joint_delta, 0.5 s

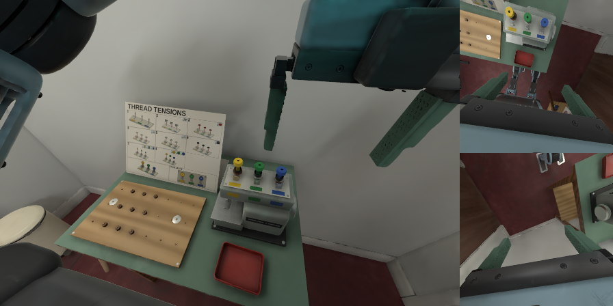R joints 35 108 14 118 119 -96 40, 360 -419 290, 2 7 -100, 16 98 8, 110. L joints 154 4 -80 87 126 -102 90, 362 -54 396, 0 0 -100, 0 -100 0, 110. Torso joints 387. Base. Head 13 41. Camera 203 19 505, 73 17 -66, 23 -97 0

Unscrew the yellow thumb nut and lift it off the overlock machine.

R660417351513495495612500 B500500500 E499500
